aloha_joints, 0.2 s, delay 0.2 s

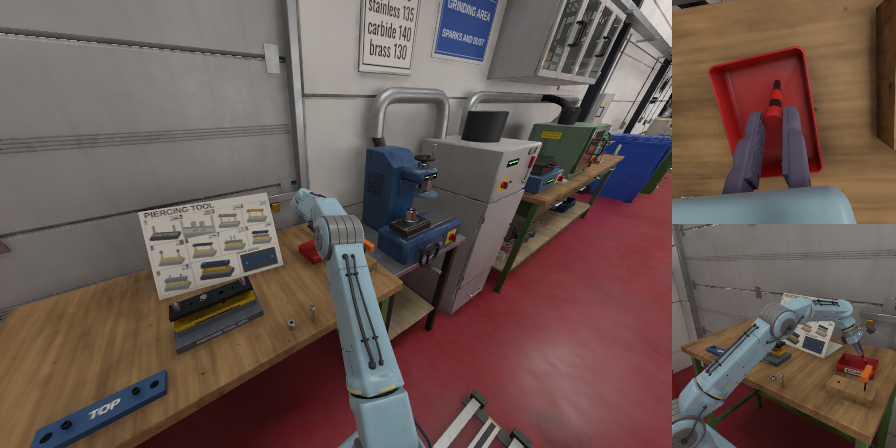R joints 21 50 11 55 -62 82 -121, 701 -279 104, 5 -48 -87, -100 -10 -1, 16. Torso joints 450. Base. Camera 16 134 585, 73 -49 -48, -56 -83 0
[0.370, 0.870, 0.194, 0.958, -1.078, 1.423, -2.118, 0.23, 0.450, 0.000, 0.000, 0.000]

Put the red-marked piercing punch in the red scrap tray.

[0.379, 0.902, 0.233, 1.045, -1.112, 1.329, -1.986, 0.00, 0.450, 0.000, 0.000, 0.000]
